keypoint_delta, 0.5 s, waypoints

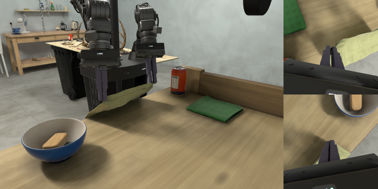R -122 240 610, 5 95 -30, -99 0 -16, 2. L 41 240 785, 9 89 -45, -98 0 -19, 7. Camera 339, 0 36 93, 100 0 0

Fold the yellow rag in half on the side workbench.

R566522447502488471511489473 L548536460539462452528462456
